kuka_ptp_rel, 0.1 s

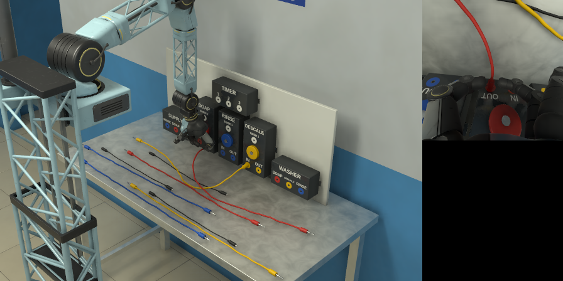R joints -7 73 3 105 12 -18 -99, 695 99 83, 34 2 -94, -8 100 -1, 21, tips 0 -24 158, 30 123 159, 0 20 160, -30 125 157. Torso joints 908. Camera -898 -1564 1382, 62 62 -48, 71 -71 0

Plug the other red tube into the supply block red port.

PTP_REL {A1 0.07, A2 -0.72, A3 0.12, A4 1.55, A5 -0.22, A6 -0.84, A7 0.23}
GRIP(19.2)
